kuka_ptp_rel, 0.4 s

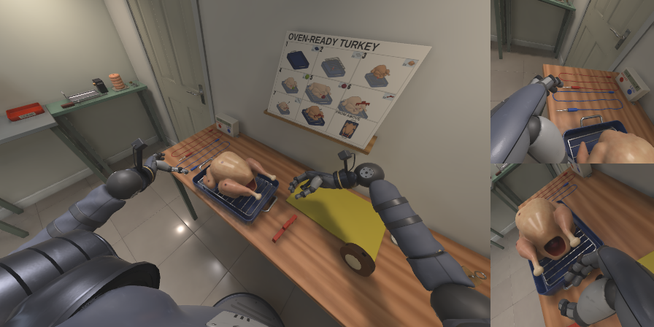R joints 43 27 -42 85 90 -74 29, 505 -21 1041, -62 59 -52, 78 52 -34, 27, tips 15 26 124, 23 68 125, 7 68 125, -10 40 66, -21 39 60. L joints -37 49 30 137 20 -60 120, 439 423 1092, 74 -35 -57, -33 -93 14, 96, tips 16 37 106, 21 -130 107, 4 -130 108, -12 -131 104, -30 -123 86. Torso joints 820. Base. Camera 126 29 1534, 65 25 -72, 35 -94 0

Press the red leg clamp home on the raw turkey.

R: PTP_REL {A1 -3.05, A2 1.71, A3 1.30, A4 0.30, A5 1.30, A6 0.85, A7 -19.19}
